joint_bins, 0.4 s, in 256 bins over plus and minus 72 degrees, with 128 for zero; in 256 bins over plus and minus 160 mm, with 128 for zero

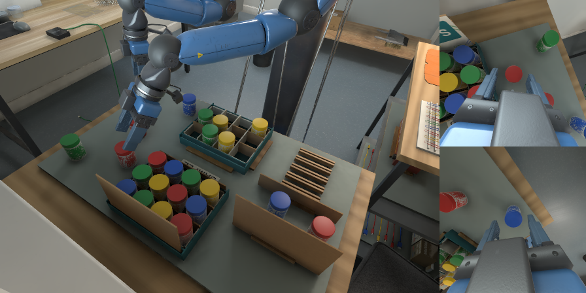R joints 17 -1 111 -1 -105 13, 425 -325 111, 8 -4 -100, -50 -87 0, 63. L joints -35 34 54 -4 -54 7, 642 -163 111, 50 -28 -82, -49 -87 0, 63. Torso joints 759. Base. Camera 899 249 546, -59 -34 -73, -53 85 4

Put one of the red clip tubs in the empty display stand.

129 129 125 129 130 127 171 127 131 122 128 131 128 171 128 128 128 128
